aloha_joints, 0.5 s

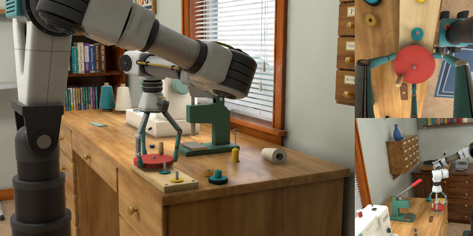R joints 70 10 -94 118 66 -95 -41, 374 128 41, 0 0 -100, -86 50 0, 113, tips 0 -62 199, 55 32 200, -54 32 200. Torso joints 343. Base. Camera -235 -1136 395, 47 87 -16, 88 -48 -1
[1.213, 0.167, -1.633, 2.060, 1.154, -1.651, -0.723, 0.64, 0.000, -0.062, 0.199, 0.055, 0.032, 0.200, -0.054, 0.032, 0.200, 0.343, 0.000, 0.000, 0.000]

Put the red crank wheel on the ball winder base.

[1.213, 0.167, -1.633, 2.059, 1.153, -1.651, -0.724, 0.66, 0.000, -0.063, 0.199, 0.057, 0.034, 0.200, -0.056, 0.033, 0.200, 0.343, 0.000, 0.000, 0.000]
